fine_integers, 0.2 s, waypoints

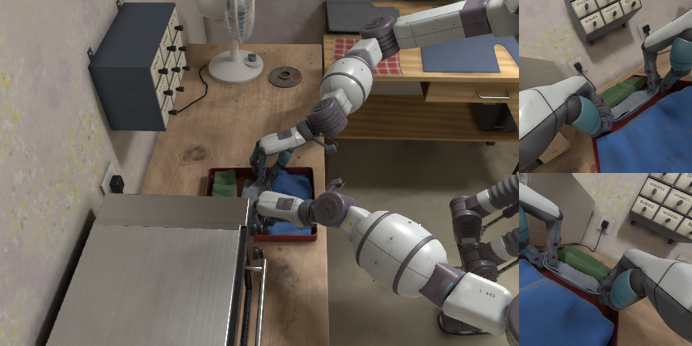R 811 91 860, 36 21 -91, 91 16 39, 0, tips 22 46 154, 33 62 155, 7 60 154. L 798 255 863, 36 -18 -92, -91 14 -39, 0, tips 22 -48 154, 33 -63 155, 6 -61 154. Base. Camera 700 985 1855, 9 -67 -74, -100 -9 -4
81107,9119,86032,18549,22668,5955,0,2210,4625,15396,3314,6210,15489,666,6016,15424,79765,25548,86307,-18733,22441,-5648,0,2167,-4751,15387,3332,-6253,15505,649,-6076,15416,0,0,0

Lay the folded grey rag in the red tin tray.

81436,9141,85840,18523,22639,6032,0,2363,7068,14515,2899,4647,14834,690,5416,15095,80203,25603,86116,-18590,22331,-5706,0,2420,-7191,14440,2899,-4553,14751,682,-5456,15088,17,-39,5
